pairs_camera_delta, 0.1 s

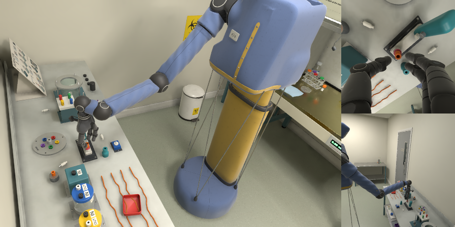R -441 149 1357, -12 74 66, 30 -61 73, 34, tips 0 -29 177, 15 27 178, -15 29 179. Base. Camera 1137, 14 -77 -62

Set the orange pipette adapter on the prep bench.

position x=-2 y=+12 z=+9 rotation rx=+0.0 ry=-0.1 rz=+0.1 grip=-6 thumb thumb_x=+0 thumb_y=+3 thumb_z=-1 index index_x=+0 index_y=-2 index_z=-1 middle middle_x=+0 middle_y=-3 middle_z=-1 | base forward=+0 left=+0 turn_left=+0.0
